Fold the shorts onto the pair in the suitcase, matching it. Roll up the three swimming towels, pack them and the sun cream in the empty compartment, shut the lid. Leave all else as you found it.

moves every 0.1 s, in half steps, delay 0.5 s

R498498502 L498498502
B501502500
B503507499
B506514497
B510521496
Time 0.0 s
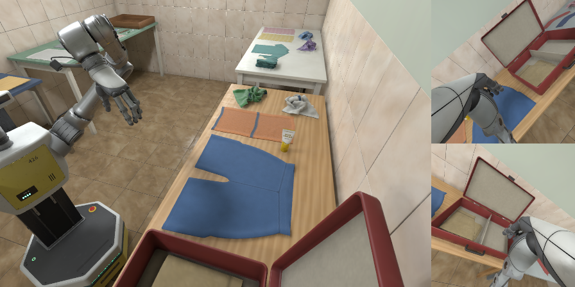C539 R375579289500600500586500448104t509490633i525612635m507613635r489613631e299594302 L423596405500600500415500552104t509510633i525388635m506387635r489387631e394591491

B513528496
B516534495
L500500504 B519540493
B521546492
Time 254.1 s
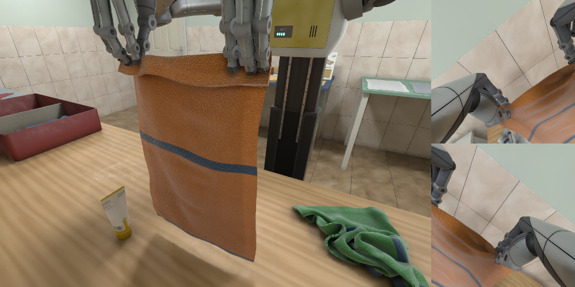C527 R466508346495600492448490415002t516536635i526553635m508556638r488552632e452482455 L507508321495600492551509585000t517460634i526447636m503447635r489449631e608434365

R514542523t507547475 L514544523t506457477
R525540540t507547475 L525540540t506457477
R526540544500500500500t507547475 L528538543t506457477
R525540540t507547475 L525540540502500499500t506457477
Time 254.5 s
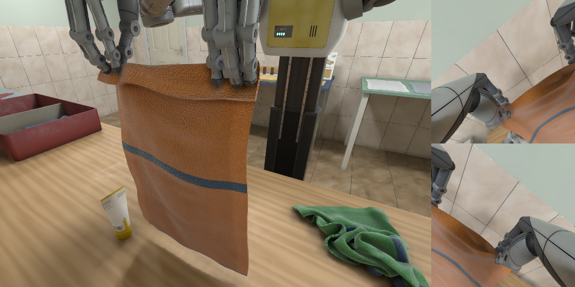C527 R461510338494599489449487415002t516537635i526553635m508556638r488552632e455482451 L502510313493599489551513585000t517460634i526447636m503447635r489449631e603439364

R522542537502500499500t507547475 L523542536t506457477
R522542537t507547475 L523544536t506457477e506522494
R524542538502500499500t507547475e494522519 L524542538502500499500t506457477e507518495
R524540538502500499500t507547475 L524540538t506457477
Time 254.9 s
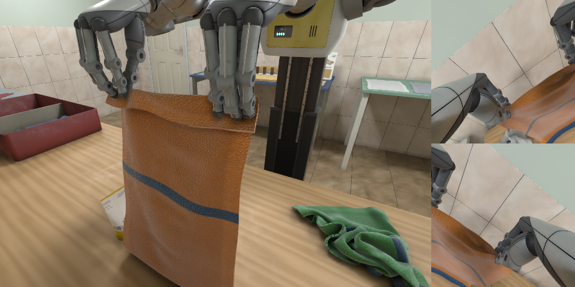C527 R462520341493599488449486415002t516537635i526553635m508556638r488552632e454488454 L504520316493599488551514585000t517460634i526446636m503446635r489449631e605444362

R524538538t507547475 L525538540t506457477
R524540538502500499500t507547475 L524538538502500499500t506457477
R522540539t507547475 L524540538t506457477
R522540539502500499500t507547475 L524540538501500497500t506457477
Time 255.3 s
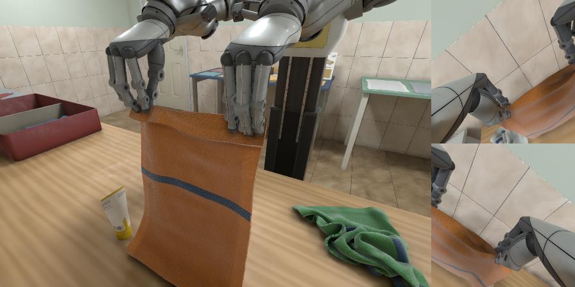C527 R467530349493599488449487415002t516537635i526553635m508556638r488552632e451495460 L509530324493599488551513585000t517460634i526446636m503446635r489449631e609448361

R524540538t507547475 L524540538t506457477e503522497
R524540538501500497500t507547475 L524540538502502499500t506457477e503524497
R524538538503500497500t507547475 L524540538t506457477e505528496
R525538540t507547475 L524540538502500499500t506457477
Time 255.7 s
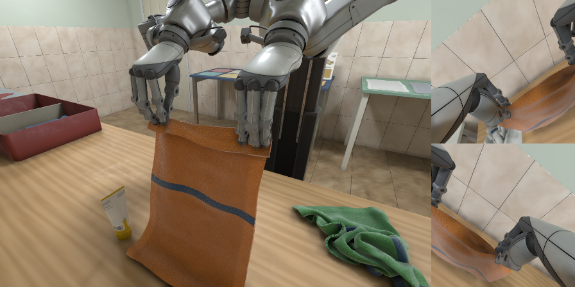C527 R472539357494599489449487415002t516537635i526553635m508556638r488552632e450501465 L514539332493599489551512585000t517460634i526446636m503446635r489449631e612453359

R525540540t507547475 L525540540t506457477
R522538539t507547475 L524538538502500499500t506457477
R522538539502500499500t507547475e502520518 L524540538t506457477
R524540538t507547475 L524540538501500497500t506457477
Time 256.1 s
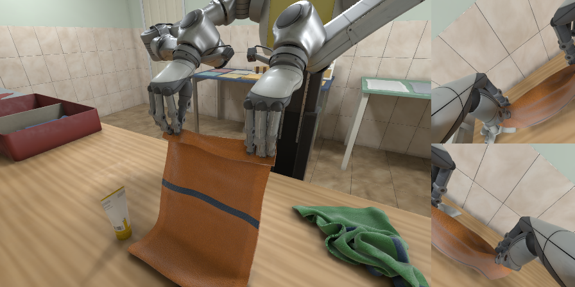C527 R477548365495599490448489415002t516536635i526553635m508556638r488552632e450508471 L519548340494599490551511585000t517460634i526446636m503446635r489449631e614458358

R523540536502500499500t507547475 L523538541503500497500t506457477e494526500
R524540538504500499500t507547475 L522538539504500499500t506457477e498528501
R523540541507500495500t507547475 L524540538506500498500t506457477e498528501
R525540540509500495500t507547475 L527542539507500495500t506457477
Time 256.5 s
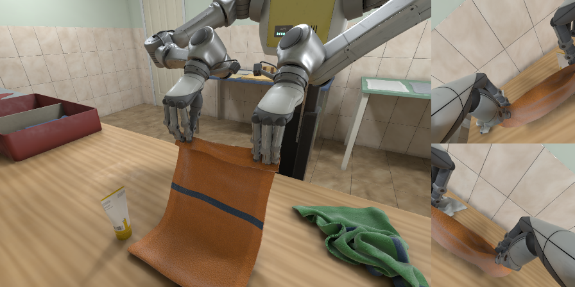C527 R482557374495599491448490415002t516536635i526553635m508556638r488552632e450514476 L524557349495599491551510585000t517460634i526446636m503447635r489449631e616465357

R525542540509500495500t507547475 L527542539509500495500t506457477
R525542540507500495500t507547475e510516518 L525542540509500495500t506457477
R525544542509500497500t507548475e509514518 L525544542509500495500t506457477
R525542542509500495500t507548475e510518516 L525542542509500495500t506457477
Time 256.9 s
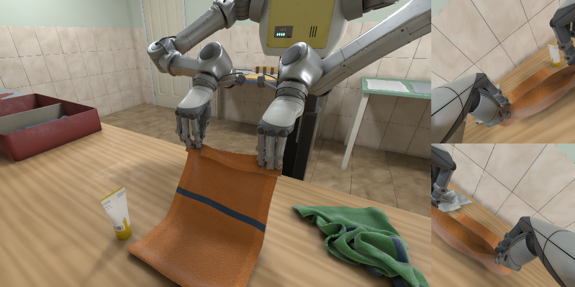C527 R487566382496600493448492415002t516536635i526553635m508556638r488552632e451519481 L529566357496600493551508585000t517460634i526447636m503447635r489449631e616471357

R525544542509500495500t507548475e509522518 L525542542507500495500t506457477
R524540538507500495500t507547475e510520516 L525540540507500495500t506457477
R524540538507500495500t507548475 L524540538509500495500t506457477
R524538538509500495500t507548475 L524540538509500495500t506457477
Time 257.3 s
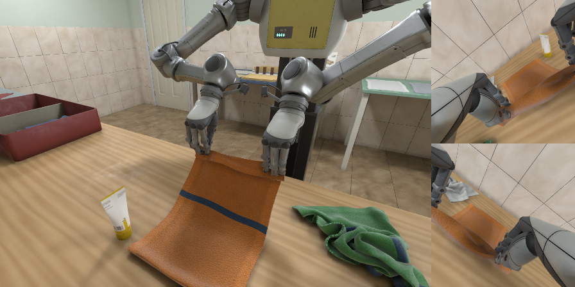C527 R492576391500600499448499415002t516536635i526553635m508556637r488552632e453524485 L534576366499600499551501586000t517460634i526447636m503447635r489449631e616478357

R524538538509500495500t507548475 L524538538507500495500t506457477
R523534536507500495500t507548475 L523536536507500495500t506457477e498524505
R521532535507500495500t507548475 L521532535509502495500t506457477
R518530532511500494500t507548475 L520528533511502494500t506457477
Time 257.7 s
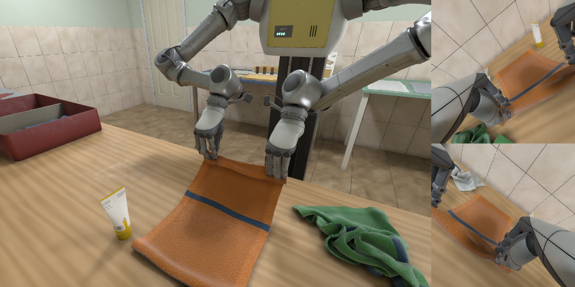C527 R498586400503600505448506415002t516536635i526553635m508556637r488552632e455529490 L539586375503600505551494586000t517460634i526447636m503447635r489449631e616485358

R517526530514500493500t507548475 L519526529513500493500t506457477
R518524528518500490500t507548475e500498494 L518524526518500490500t506457477
R518522526521500486500t507548475 L516522526521500486500t506457477
R515522524523500486500t507548475 L515522524523500486500t506457477
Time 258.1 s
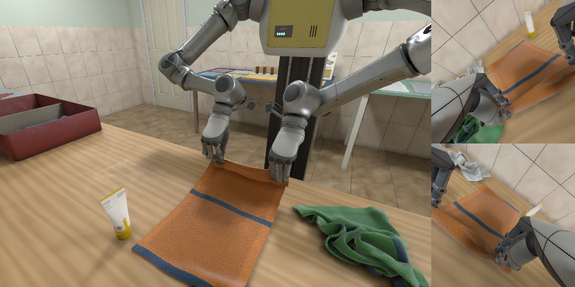C527 R503594408507599511449513415001t516536635i526553635m508556637r488552632e457533494 L545594383507599511551488585000t517460634i526447635m503447635r489449631e616491360

R512520523523498486500t507548475 L514520523524500485500t506457477e483490500
R512516521524500485500t507548475 L514518521524500485500t506457477e477484500
R510514518525500487500t507548475 L510514516523500486500t506457477
R509512514523500488500t507548475 L508512512523500486500t506457477
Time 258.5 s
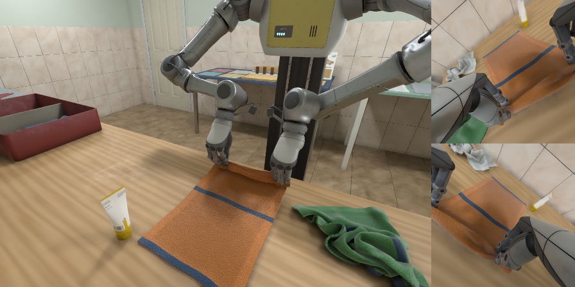C527 R507601415513597521450524417001t516536635i526552635m508556637r488552632e458535495 L549601390512597521550476583000t517460634i526447635m503447635r489449631e616495361

R505510509523500486500t507548475 L508510510523500486500t506457477
R505508507524500485500t507548475 L505508507523500486500t506457477
R505508507524500485500t507548475 L504506505524500485500t506457477
R504506505523500488500t507548475 L503504503523500488500t506457477e462486507
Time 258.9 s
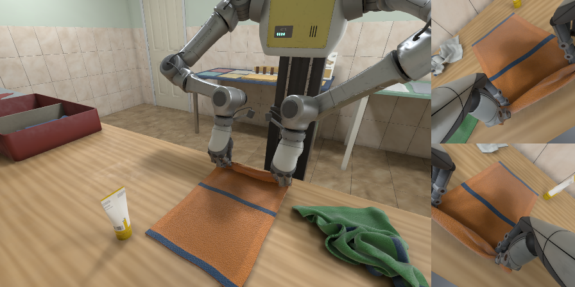C527 R510605420523590537454544423001t516536635i526552635m508556637r488552632e458534493 L552606396523590538546456577000t517460634i526447635m503447635r489449631e613493361

R501502502518500490500t507548475 L501502504518500490500t506457476
R501502502514500491500t507548475 L501502502514500491500t506457476
R503500501511500494500t507548475 L503500501510500492500t506457477
R503498501508500497500t507548475 L503500501507500495500t506457477
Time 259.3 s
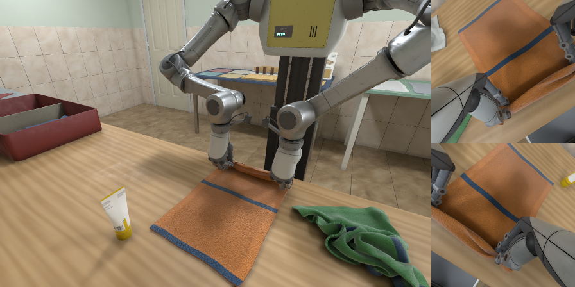C527 R512608423531580551459560431001t516536635i526552635m508555637r488552632e459533488 L554608398531580551541440569000t517460634i526447635m503447635r489449631e607490361

Rt507548475 Lt506457477
Rt507548475 Lt506457477
Rt507548475 Lt506457477
Rt507548475 Lt506457476
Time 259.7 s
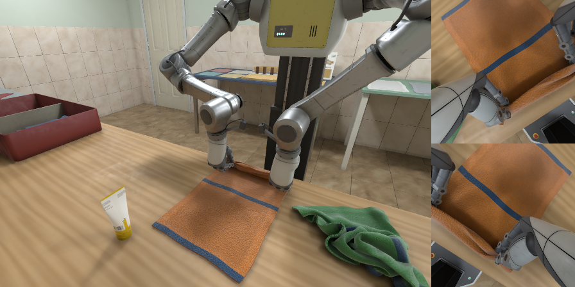C527 R513609424539567563466574443001t516536635i526552635m508555637r488552632e460533484 L554609399538567564535426557000t517460634i526447635m503447635r489450631e601489363

Rt507548475 Lt506457476
R500500500t507548475 Lt506457477
R496500495496500501500t507548475 L498498494496500501500t506457477
R493500487494500502500t507548475 L494500489493500505500t506457477
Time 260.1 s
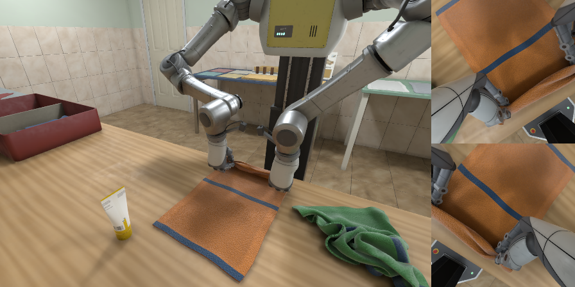C527 R513609424540564566467577445001t516536635i526552635m508555637r488552632e461533483 L554609399539564566533423555000t517460634i526447635m503447635r489450631e601489363

R491502486493500505500t507548475 L491502486491500505500t506457476
R491502486493500505500t507548475 L493502486493500505500t506457476
R495500491495500504500t507548475 L497500491t506457476
Rt507548475 L499498498498500501500t506457476
Rt507548475 Lt506457476
Rt507548475 Lt506457476
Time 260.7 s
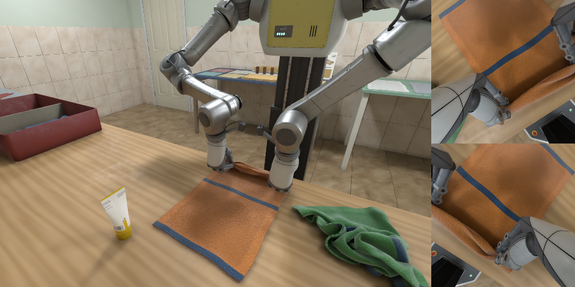C527 R512609423539566564466575443001t516536635i526552635m508555637r488552632e461532482 L553609398539566564534425557000t517460634i526447635m503447635r489450631e601489363

Rt507548475 Lt506458477r500499500
Rt505539482i495484492m498489494r500503500 Lt504466484i494517492m502508495r500495500
R503498503t502516494i499503500m499502498r500512501 L503498503t501488494i499498499m503495499r500484503
R503496503t500499499i500512501m499514500r500515500 L503496503t499505499i500486501m503486500r500485501
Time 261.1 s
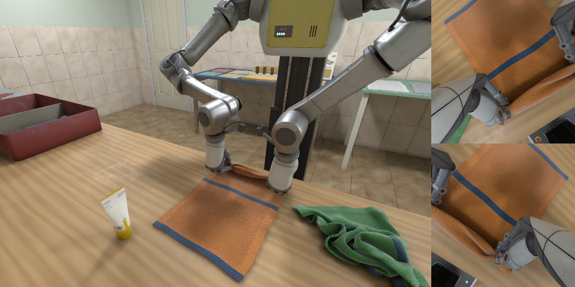C527 R510610420537569562464572441001t516536635i526552635m508555637r488552632e461532482 L552610395537569562536428559000t517460634i526447635m503447635r489450631e601489363

R501494504t499495499i500516500m499514500r500510499 L503494503t498509500i499485499m502484501
R501492504t499491499i499514498m499511498r500508499 L504492505t498512502i498486499m502486501r500493498
R504494505t499494500i500509499m500504499 L504494505t499507501i498493499m501494500
R503494503t500498500i500502500m500500499 L503496503t500502500i499499500m501500500
R503496503i500498501 L503496501t500499500m500502500
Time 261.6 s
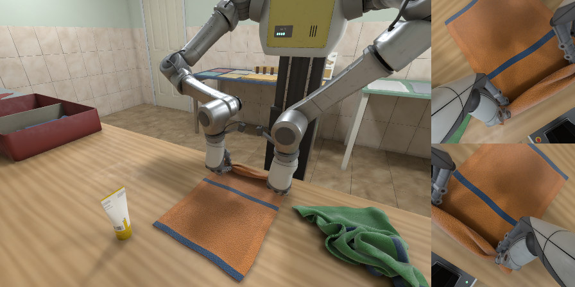C527 R511610420537569562464572441002t516537635i524554636m507557636r488556632e461532482 L552609396537569562536428559000t517460634i527445636m504445635r489444632e601489363

R503496501t500501500m500499500
hold
hold
hold
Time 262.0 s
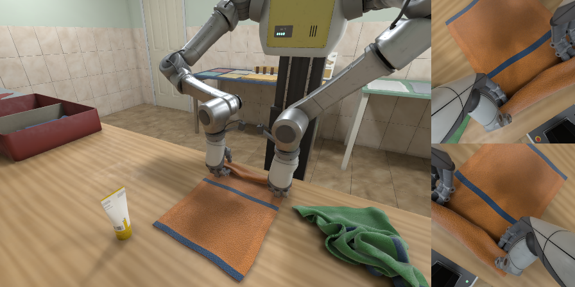C527 R511609421537569562464572441024t515531634i524571635m506571635r488569631e460532483 L552608396537569562536428559025t515469634i525429635m507428635r489431631e601488363

R498498505 L504498501
R492498507 L508498499
R484498510e489490506 L511498496
R481498513e486488509 L514498493
R476500517 L520498491
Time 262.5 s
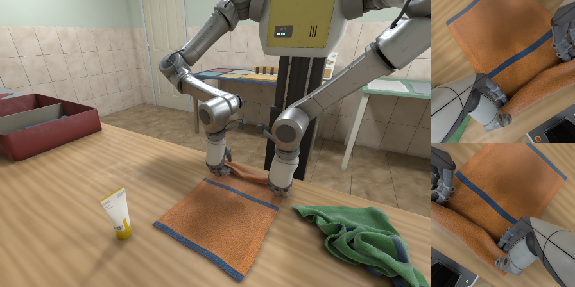C527 R511608421537569562464572441022t515531634i524569636m506570635r488570631e460532483 L553608396537569562536428559022t515468634i524430635m507430635r489430631e601488362

R471500519 L522498490e513496495
R469498520 L523498488e511494496
R469498520 L523500488e511494496
R469498520 L521500488
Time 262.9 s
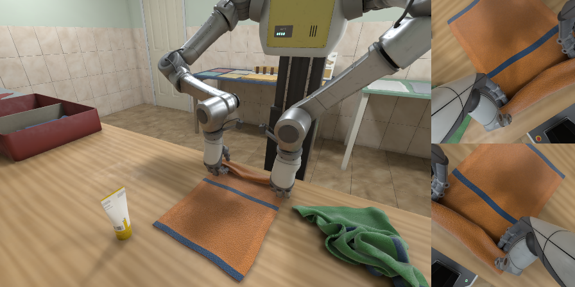C527 R508608423537569562464572441022t515531634i524569636m506570635r488570631e459531484 L554608395537569562536428559022t515468634i524430635m507430635r489430631e602488362

R471498519 L521498488
R474498518 L519498489
R478498516 L518500491
R483498512 L513498495
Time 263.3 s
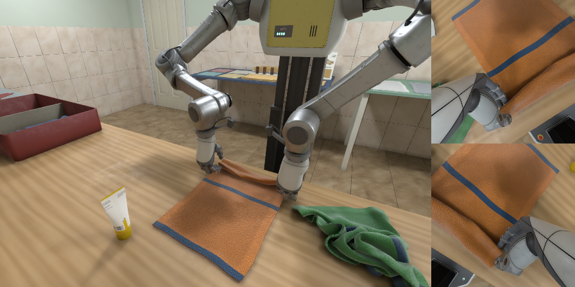C527 R503608426537569562464572441022t515531634i524569636m506570635r488570631e456529488 L558608393537569562536428559022t515468634i524430635m507430635r489430631e606486361

R490500508 L509498497
R495500504
hold
hold
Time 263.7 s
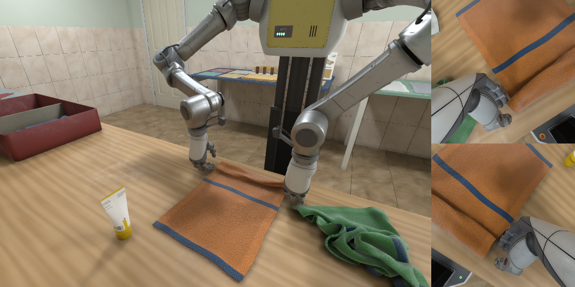C527 R495608430537569562464572441022t515531634i524569636m506570635r488570631e452527493 L563608390537569562536428559022t515468634i524430635m507430635r489430631e609485360

hold
hold
R505488502494500502500t500498500i500503500m500502500r500503500 L503490503495500504500t500502500i500498500m500498500r500497500
R507478502491498505500t499494500i500506500m500506500r500507500 L504480505491502505500t499506500i500495500m500494500r500494500
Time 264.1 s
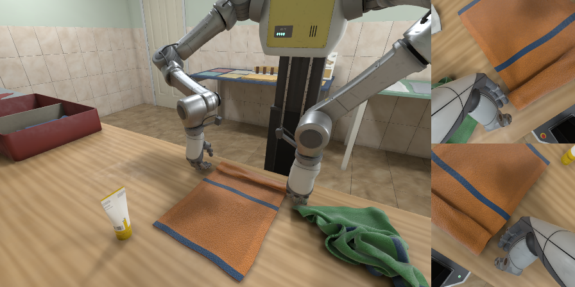C527 R493608432537569562464572441022t515531634i524569636m506570635r488570631e451526495 L564608389537569562536428559022t515468634i524430635m507430635r489430631e611485359

R510470503486496509500t499491500i500509500m500509500r500509500 L505470507488504508500t499509500i500491500m500491500r500491500
R511466507482496510500t498489500i500510500m500511500r500511500 L503464509482504510500t498510499i500490500m500490500r500490500
R516470509479496512500t498489500i500511500m500511500r500511500 L505470515477504514500t498511499i500489500m500489500r500489500
R519480510475496513500t498489500i500511500m500511500r500511500 L505480520476504517500t498511500i500489500m500489500r500489500e539512497
R524488508471494514500t498489500i500511500m500511500r500511500 L506490523475506519500t498511500i500489500m500489500r500489500e540528501
R525496510470494513500t498489500i500511500m500511500r500510500 L504496524476506521500t498511500i500489500m499489500r500489500e539536503
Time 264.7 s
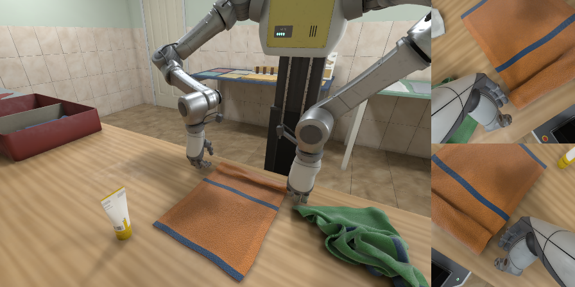C527 R493606431536572560463569438026t515529634i524572636m506572635r488573631e450525497 L564606389536572559538431561026t515470634i524428635m507428635r489427631e612484359

R526498514470494513500m500507500 L505500526476506521500
R529500515470494513500 L504500530475506519500m500496500
R531500517470494513500 L503500533475504519500
R532500518470494513500e521526541 L504502535476506521500
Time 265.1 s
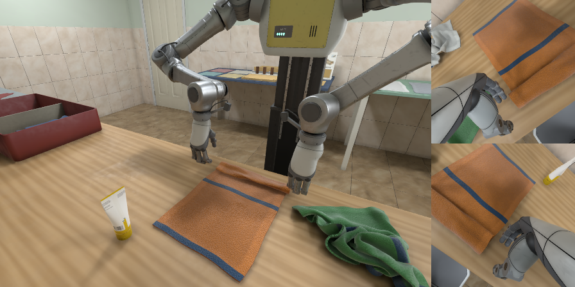C527 R496601432527584548460554427053t513516634i524586636m506586635r488587631e449525503 L564600391530584545546446570053t513484634i524415635m507414635r489414631e620483358

R535502520470494513500e525528542 L503504537476506521500
R537504521470494513500e531530544 L503504539475506519500
R540506522470496513500 L502504542475506519500
R540506522471496514500 L501506544473506520500e508576535
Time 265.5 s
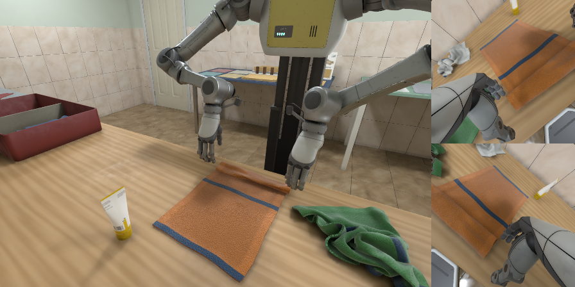C527 R501600434516595528459532415074t511506634i525596636m506596635r488596631e452530513 L564600395518595526556468576074t511494634i524404635m506404635r489403631e628492359

R542508523471494514500 L502508548473506520500e518588545
R545508524470494513500 L502510548475506519500e524588551
R540508524474494511500 L501510544479504518500e524578551
R535508520478496510500 L501508538482504515500e513558542
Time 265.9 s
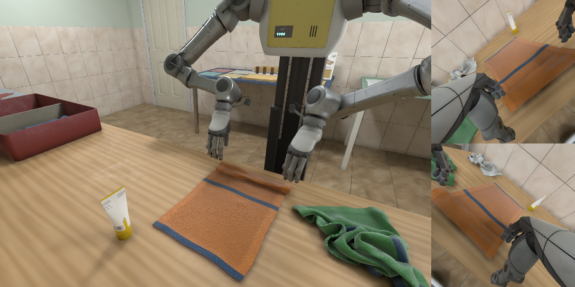C527 R507600436507599509461511409075t511505634i525596636m506596635r488596631e457536523 L564600401505599510562489578075t511494634i524404635m507404635r489403631e632505363

R526508514484498508500 L502508529486504509500e507542532
R519506510489498504500 L501506521490502508500e507532525
R511504507 L500502511e505516515
hold
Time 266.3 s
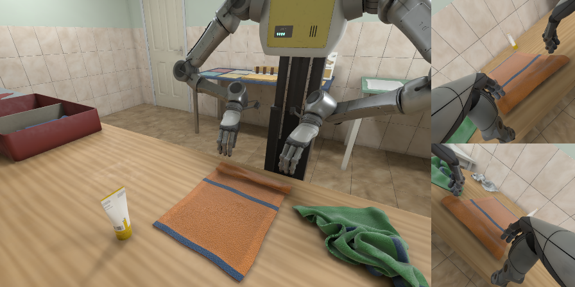C527 R516601440495599484465483408075t511505634i525596636m506596635r488596631e466543533 L563601411488599488566516574075t511495634i524404635m507404635r489403631e635522372

L503500501
hold
hold
hold
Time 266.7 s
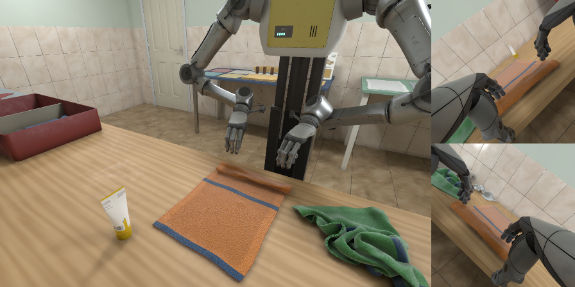C527 R522603443490595471468470410075t511505634i525596636m506596635r488596631e471546539 L563603417479595478565530570075t511495634i524404635m507404635r489403631e638533379

Lt500497501i501496500m500499500
Lt503479502i501487498m500488501r500495500
Lt509447497i503462487m499466498r498485499
Lt514423481i503452475m498444484r496462491
Lt516421463i503460475m498452480r494455482
Lt511450469r495464481
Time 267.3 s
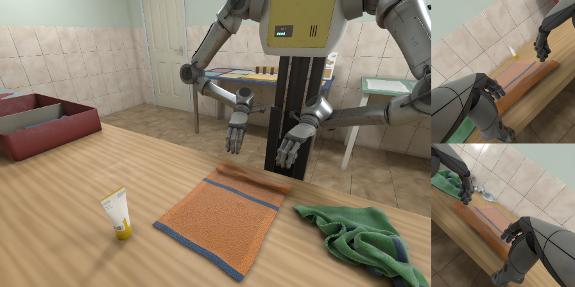C527 R522603443490595471468469410075t511505634i525596636m506596635r488596631e471546539 L563603418479595478565531570075t511495634i524404635m507404635r489403631e638533380

Li501491491m500489490
Lm500492492r498490491
Lt501497498r499494493
Rt501504500i501504499m500501500 L501500502
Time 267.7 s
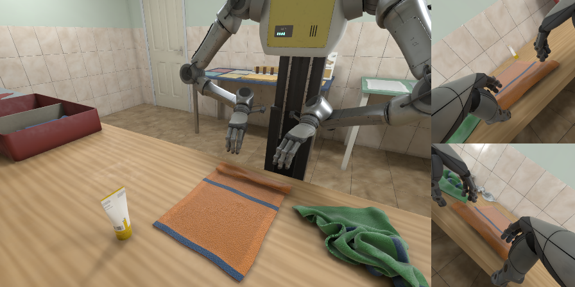C527 R522603443490595471468469410075t511505634i525596636m506596635r488596631e471546539 L563603417479595478565531570062t519446633i527368624m506368633r487385630e638533380

Rt504526502i502519496m500512501r500505500
Rt510557495i502536488m500534498r499517498
Rt515579479i503546476m499550489r496535492
Rt515574466i502534478m498548480r493551477
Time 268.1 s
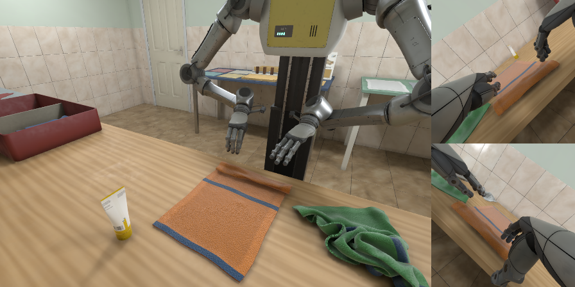C527 R522603443490595471468469410075t511505634i525596636m506596635r488596631e471546539 L563603417479595478565531570038t530397602i529346606m505340615r482349611e638533380

Rm498534478r494540478
Rt505520484i501510491m499517486r497521484
Rt502507492i501506494m500508493r499507493
Rm500503497
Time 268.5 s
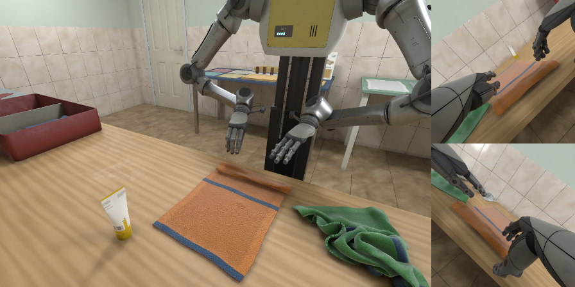C527 R522603443490595471468469410067t515530636i526616632m507611636r488603631e471546539 L563603418479595478565531570039t530395601i529345605m505335611r481344605e638533380

R502500499498500501500i500502497 L500500500498500501500
R501504496496500501500i500503497 L497504497496500501500
R497510491494500502500 L493510492495500504500
R495514487493500505500 L492514488496498506500
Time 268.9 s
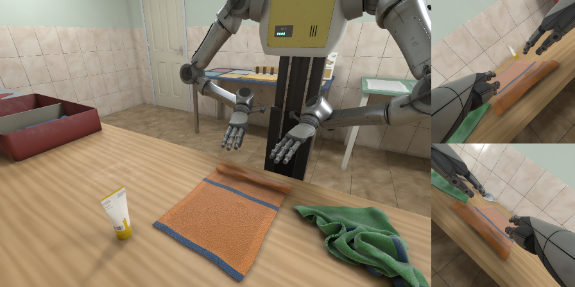C527 R522603443490595471468469410039t530602604i529651609m505663613r481654608e471546539 L563603418479595478565531570039t530395601i529345605m505335611r481344605e638533380

R495522485491502503500i500501498 L489520487492498507500
R493526481489502504500i500500499 L486526486491498510500
R493530481487502505500i500499500 L486530484491498510500e487514511
R494532483485502505500 L488532483489498510500e483516512
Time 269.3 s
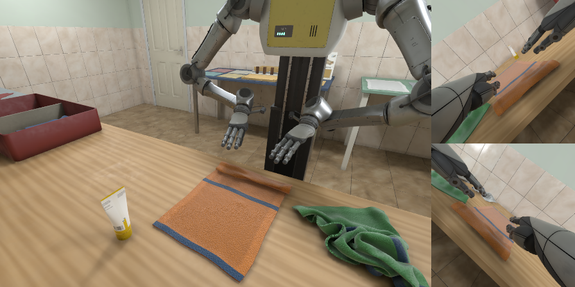C527 R522603443490595470469468411039t530605600i529654607m505666610r481657605e472546539 L562603417479595476565532569039t530395601i529345605m505335611r481344605e638534381

R495532485487502505500 L489532487489498510500
R495532487487502505500 L492532488490498508500
R494534489489502504500e510510481 L492534490492498507500
R494536489 L494536489
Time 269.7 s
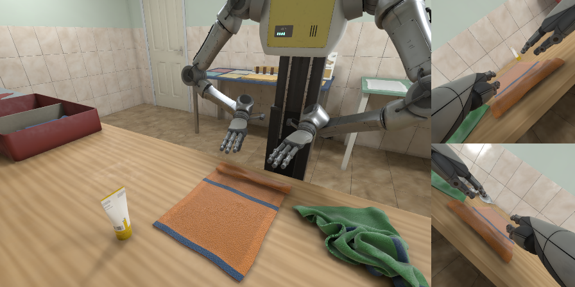C527 R521607439487593465469462413040t530605600i529656604m505666610r481657605e474548537 L560607414475593472563538568039t530395601i529345605m505335611r481344605e637536383

R495532491498500501500 L495532491499500503500
R497526492 L498526494
R499522496 L499522496e491506505
R499516498 L499516498e489504504
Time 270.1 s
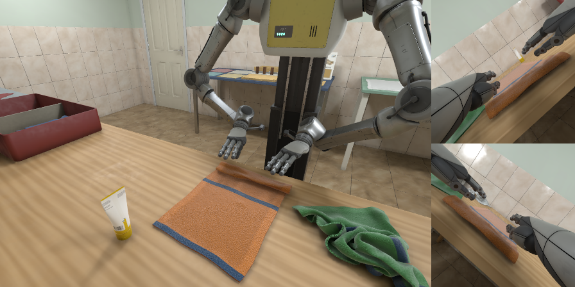C527 R519615435483587454469451419039t530605600i529655604m505666610r481657605e477551535 L556615410468587463558549566039t530395601i529345605m505335610r481344605e634541386

R500508500 L500510500
hold
R501500502
hold
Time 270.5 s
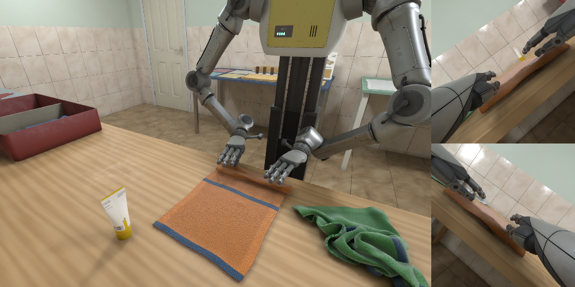C527 R517623432482586452469448420039t530605600i529655604m505666610r481657605e479553531 L555623408466586461556551565039t530395601i529345605m505335611r481344605e633544390

hold
hold
hold
L500498500
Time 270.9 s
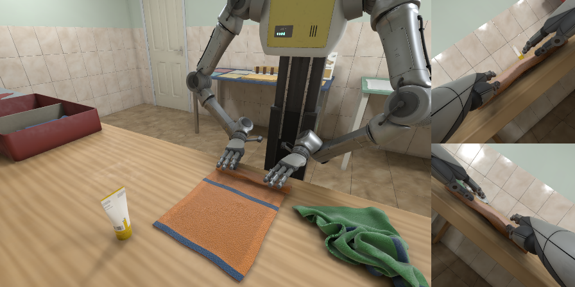C527 R517625432482586452469448420039t530605600i529655604m505666610r481657605e480554531 L555625407466586461556551565039t530395601i529345605m505335610r481344605e632544390

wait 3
R499498496 L499500496
R497498491 L494498489
R493498486 L490498484
R489498481 L489498481
R484498474 L487498475
R483498470 L484498472e487488488
R480498469 L481498471e485488486
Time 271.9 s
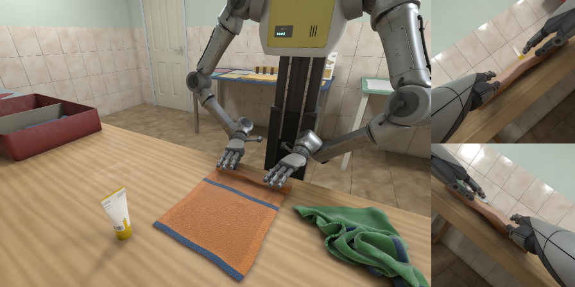C527 R517625432482586452469448420039t530605600i529655604m505666610r481657605e480554530 L554625407466586461556551565039t530395601i529345605m505335610r481344605e632544390

R481498471e489496474 L480498469e487488488
R483498470e490496472 L482498468e488488489
R483498470 L483498470
R480498469 L483498470
